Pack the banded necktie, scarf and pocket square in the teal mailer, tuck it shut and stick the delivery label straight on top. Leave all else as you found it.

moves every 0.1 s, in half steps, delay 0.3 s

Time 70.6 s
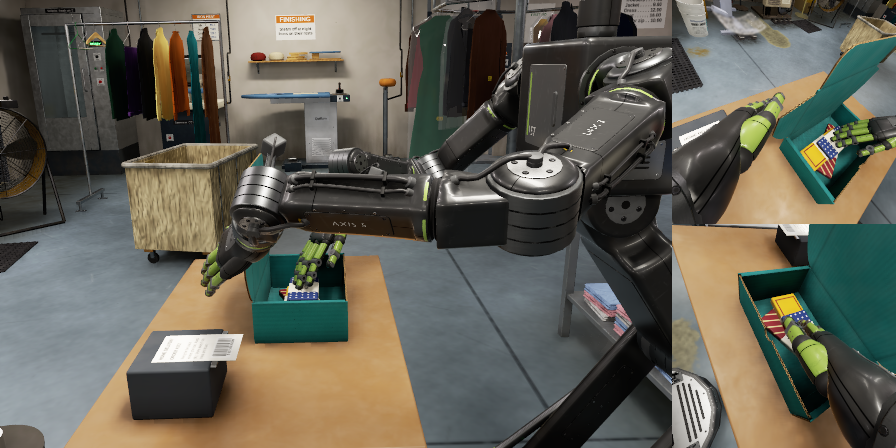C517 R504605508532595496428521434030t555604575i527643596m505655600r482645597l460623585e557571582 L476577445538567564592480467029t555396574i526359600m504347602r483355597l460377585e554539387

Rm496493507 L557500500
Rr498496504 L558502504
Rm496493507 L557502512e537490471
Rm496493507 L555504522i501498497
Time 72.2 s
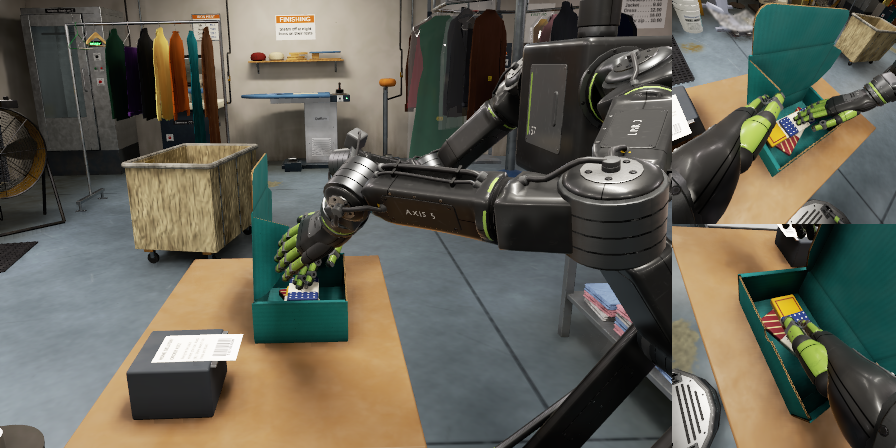C517 R504605508531595495428520434030t555604575i527643596m504654602r482645598l460623585e557571582 L503578460537567564592480468031t555396575i528354593m504347602r483355597l460377585e568539375

Rr498499500 L560486419491500496500i500500502
Rr498499500 L556484418489502496500i498501504
Rr498499500 L510470443486504499500i497502505
Rr498499499 L450452477485508505500i497501503e456486513
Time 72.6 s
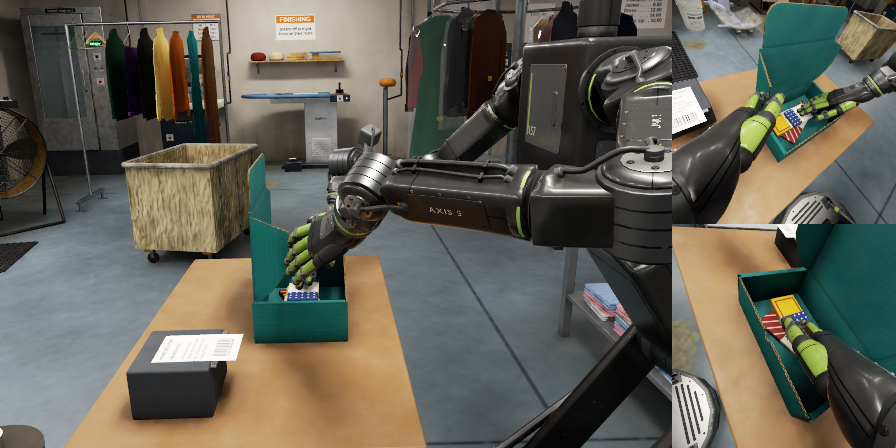C517 R504605508531595495428520434029t555604575i527643596m504653602r482644599l460623585e557571582 L511575448538569562592478469031t555396575i530355591m504347602r483355597l460377585e581533368

Rr499500498 L415446506484510507500i498501502
Rr499501497 L405446523486510507500
Rr499501496 L405448531488510510500i500501501
Rr498502495 L409448534489510514500
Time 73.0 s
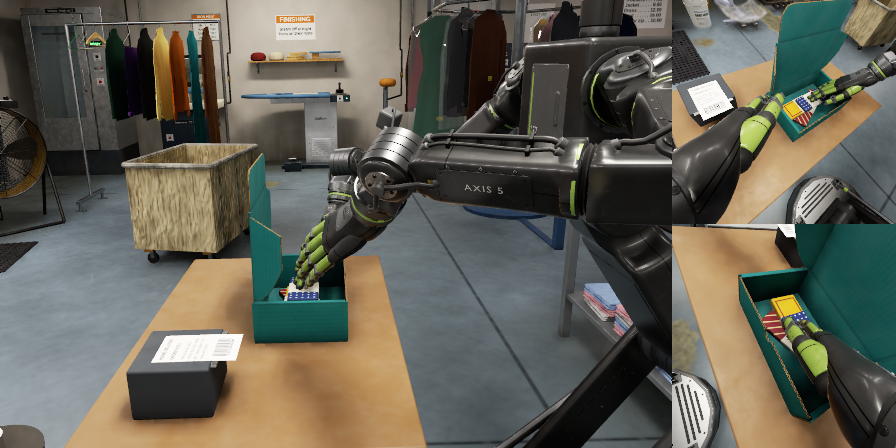C517 R504605508531595495428520434030t555604575i527643596m504653602r482644599l460623585e557571581 L511569437539574555592475468030t555396575i527356596m504347602r483355597l460377585e581529367

Rr498502495 L416446537486514516500
Rm496492509r498502494 L423444543482520517500
Rr500501499 L439448554478524516500
Rm496491510 L455454566477526513500
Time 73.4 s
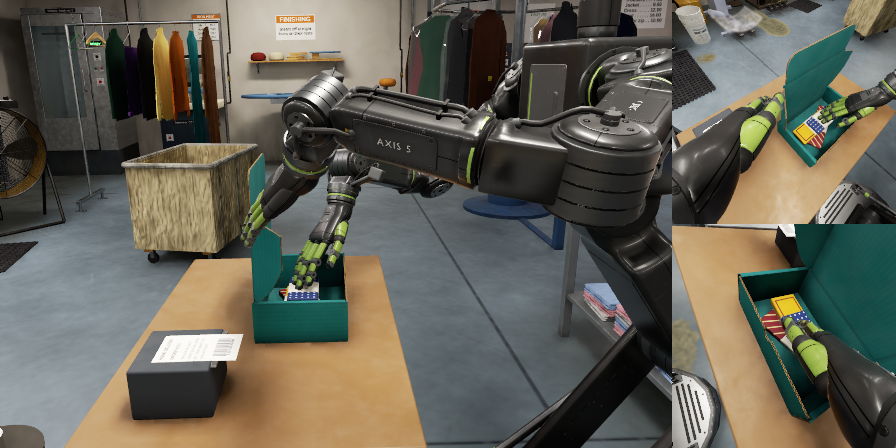C517 R504605508532595495428521434030t555604575i527643596m505654601r482646594l460623585e557571581 L489557443537582544590479463030t555396575i527357597m504347602r483355597l460377585e556527381

Rm495491510r501501502 L472464576476526509500
Rr501500502 L487474581476526505500e449456577
Rm495491509r501497505 L509488572481522502500
Rm494492509r501496505 L534498552485516501500
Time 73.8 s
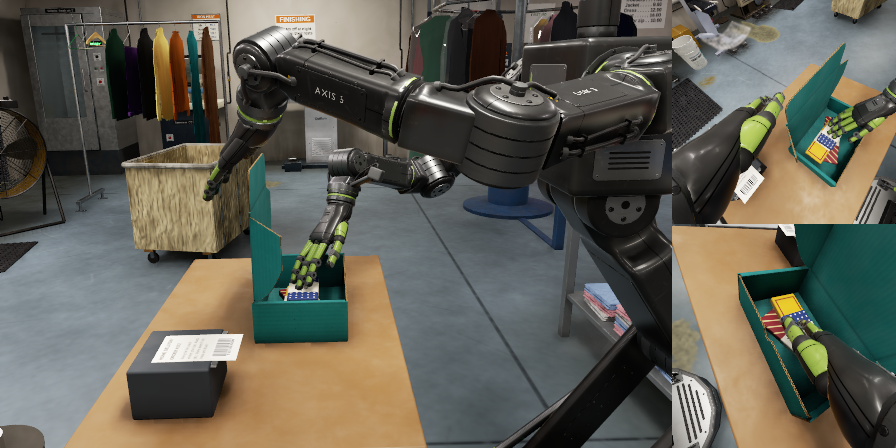C517 R504606508532595495428521434030t555604575i527643596m505655600r481648592l460623585e557571582 L476547454535591523584480450030t555396575i527357597m504347602r483355597l460377585e541519397

L557504529492510500500
Rm494491510 L569500511
Rm494490510r500497504 L575502502
Rm494489510r500497504 L578506500
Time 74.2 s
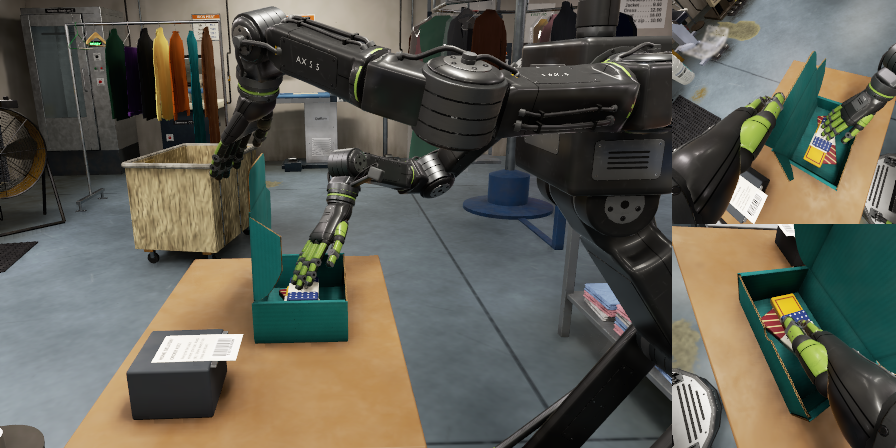C517 R504606508532595495428521434030t555604575i527643596m505655600r482647595l460623585e557571582 L479545467536593505576474441030t555396575i527357597m504347602r483355597l460377585e537515403

Rm494490510r500496504 L575512502
Rm494490509r500497503 L573516503
Rm494490509 L571522503e528508463
Rr501497504 L569530502
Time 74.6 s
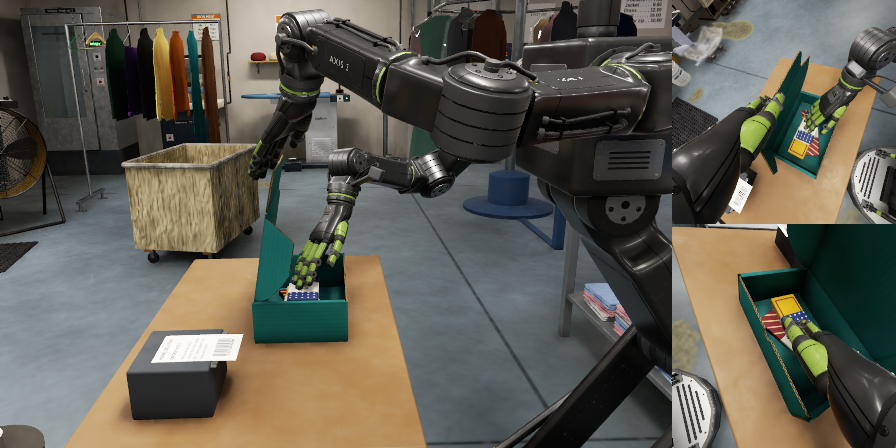C517 R504605508532595495428520434030t555604575i527643596m505654601r482646596l460623585e557571582 L495547468536593505576474440030t555396575i526356596m504347602r483355597l460377585e543518394

Rm494489510 L559544502i502503503
Rm494490510 L547558502
L526568502i503504505
L506574501i503503504m501503504
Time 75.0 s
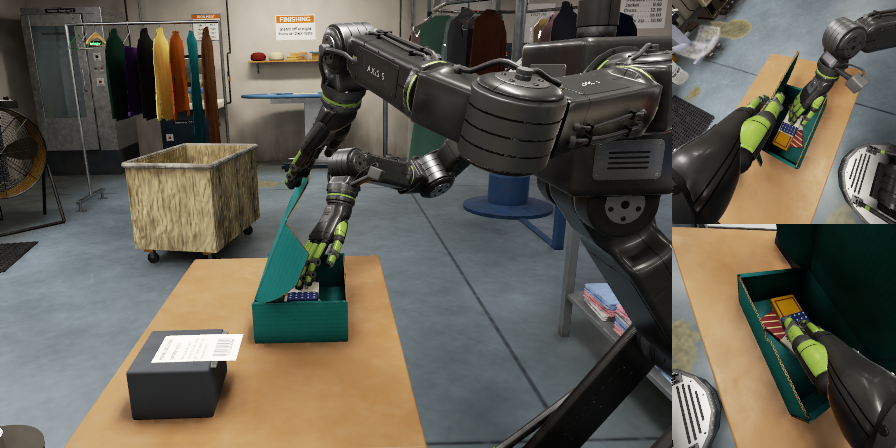C517 R504605508532595495428520434029t555604575i527643596m505653601r482646597l460623585e557571581 L509552468535593506577475441032t555396575i525353593m504346601r483355597l460377585e549521387

Rm494489511 L487566501i500500501r499501501
L479550502i499499500m501504505r499503503
L494530501m500501501r497505505
L518512500i499500499r496505506
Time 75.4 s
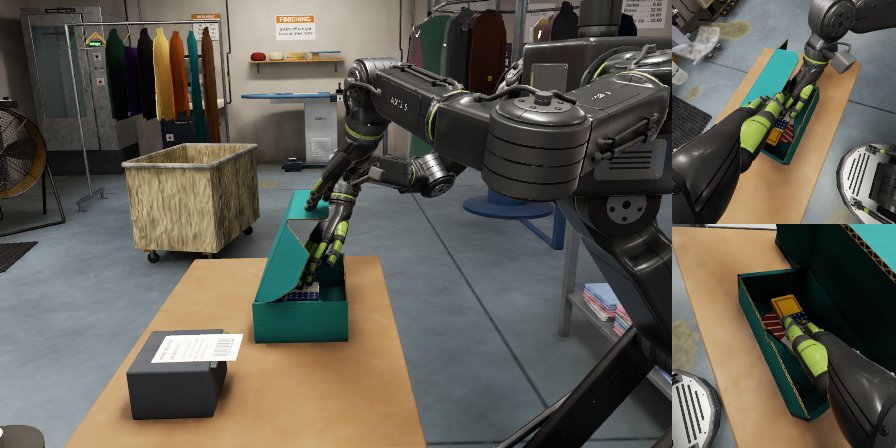C517 R504605508531595495428521434030t555604575i527643596m504653601r482646597l460623585e557571581 L514565468534594506577477440030t555396575i528357598m504345600r484352593l460377585e552527385

Rr500497503 L542500495
L560494488i500500499r497503504
Rm494490510 L563494481i500501500r500500501
Rr500497503 L556500475i500501500r501499499
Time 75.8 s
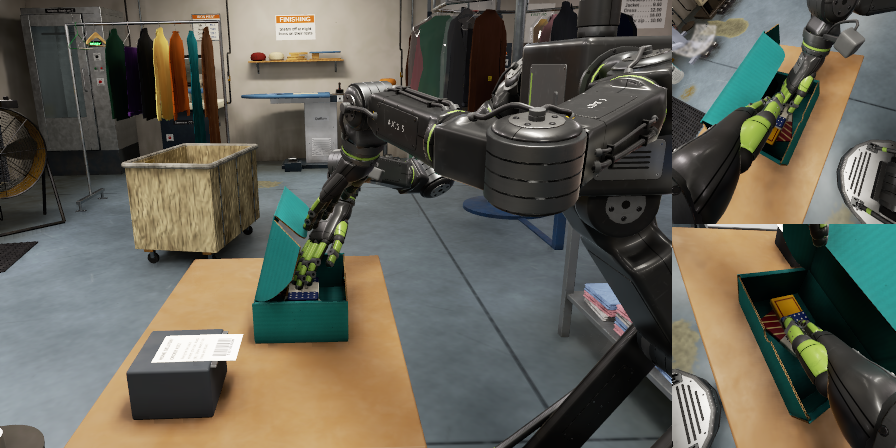C517 R504605508531595495428520434029t555604575i527643596m504653602r483645597l460623585e557571581 L515570469535594505576475440029t555396575i527358599m505347602r483355597l460377585e553529384

L540504476i500497496r501498498
L525504481r501498497
L513502488r500497497
Li501496495
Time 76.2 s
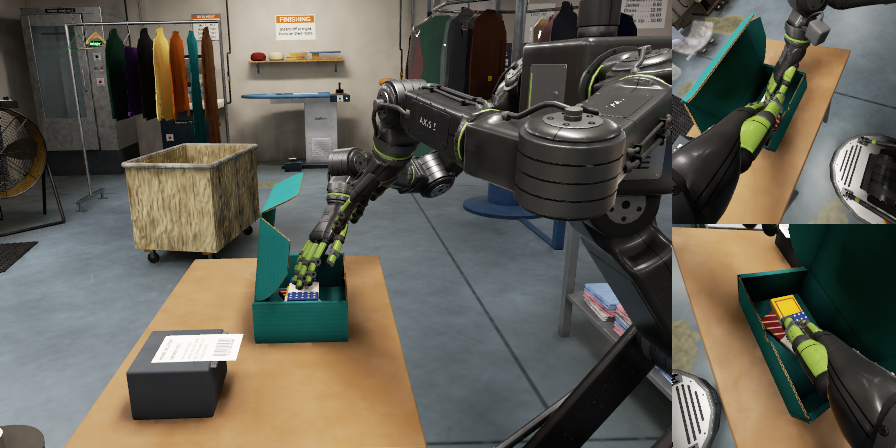C517 R504605508531595495428520434030t555604575i527643596m504653602r482645597l460623585e557571581 L527570464536593505576474440027t555396575i526362603m505347602r482356600l460377585e561528377

hold
L500500502r500499499
Rm495490509 Li500501500r500501500
Li500497496r500501500
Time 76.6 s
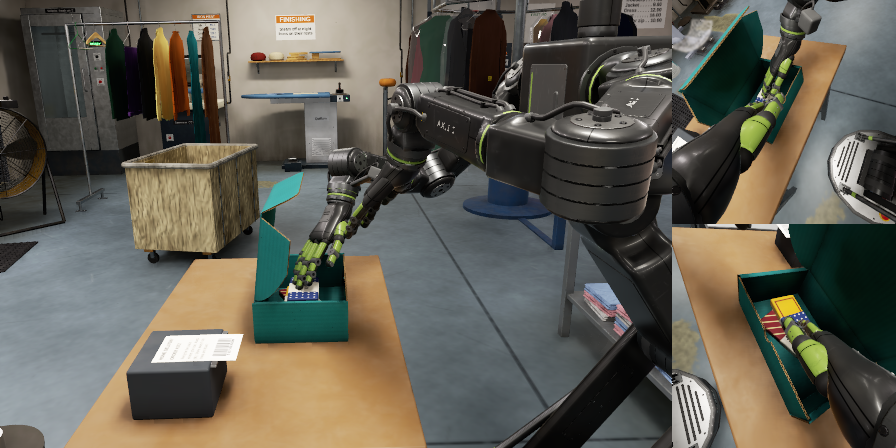C517 R504605508531595495428520434029t555604575i527643596m504653602r482645597l460623585e557571581 L530570462536593505576474440028t555396575i526360601m505347602r482354597l460377585e563528376

hold
L500500502r500499500
Rm495490510
Li500501500r500501501
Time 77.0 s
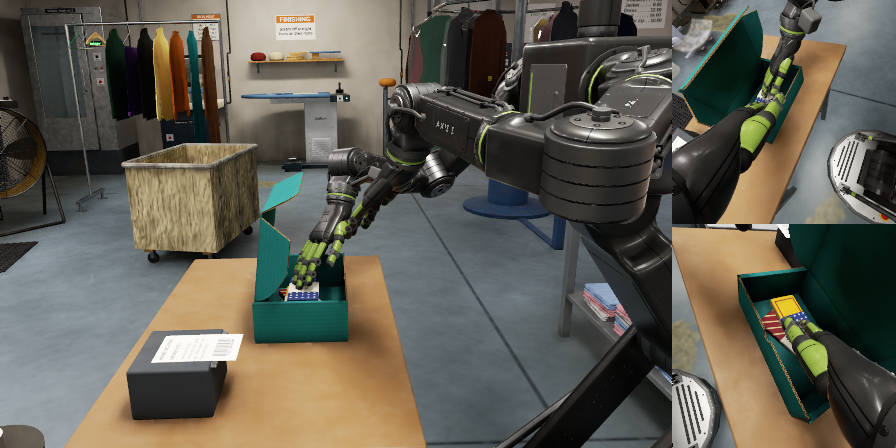C517 R504605508531595495428520434029t555604575i527643596m504653602r483645597l460623585e557571581 L530570462536593505576474440028t555396575i526361602m505347602r482355597l460377585e563528376

L502498502i500497496r500501501
hold
R509508506 L495504505r500501500e496494501
R509490506m495490510 L479520512
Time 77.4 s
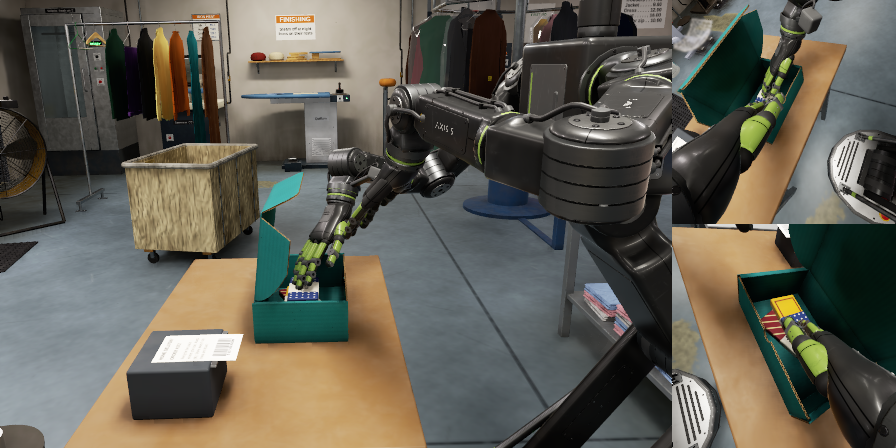C517 R504605508531595495428520434029t555604575i527643596m504653602r483645597l460623585e557571581 L530571462536593505576474440027t555396575i526361602m505347602r482356599l460377585e563528376

R511472515504502489500 L459538522r500501500
R518456532499502494500m497493507r499500500 L437562536i500501500r500496494
R514446560489504502500r500502498 L425576543i501497496
R492448592472508506500m503506494 L424580547i501497496
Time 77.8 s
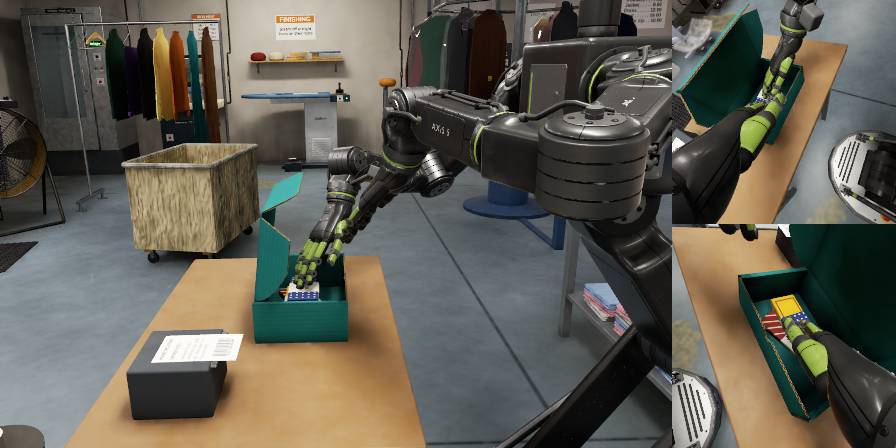C517 R505603508533594496428523434028t555604575i527643596m501649606r483643600l460623585e556570582 L526574463536593505576474440028t555396575i526359600m505347602r483360604l460377585e559530379

R474452619460512506500m504507493r500502498 L432578541
R466462632460518497500m504508492 L453568529
R460466629462524488500 L477556513
R451464616466528478500 L491546502
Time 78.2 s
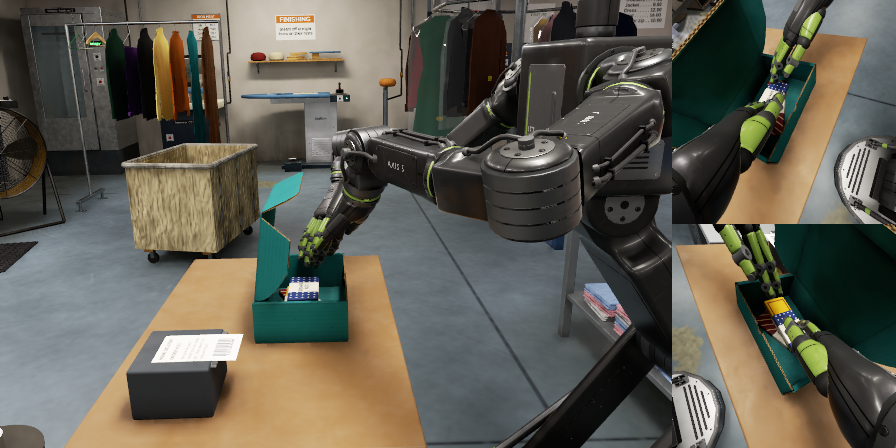C517 R504593523531593481425512435027t555604575i527643596m501647608r482644598l460623585e565566597 L510590472537593505575473440028t555396575i526360601m505347602r483358602l460377585e550539391

R435458584469530471500 L498538498
R412450530477530464500 L500534498
R410450479487524466500 L503526497r499497496
R436464445497512477500 L505522495
